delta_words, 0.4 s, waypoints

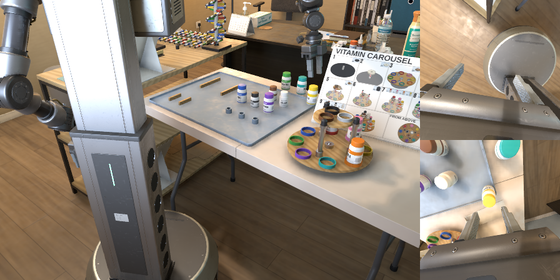R 419 508 1370, 12 98 -14, 76 0 65, 49. L -507 789 1140, 4 100 8, 95 -2 -30, 110. Base. Camera 1373, -2 51 86, 100 3 0

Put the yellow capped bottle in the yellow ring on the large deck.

R right 1 down 62 tipaway 0 L right 0 B500500500
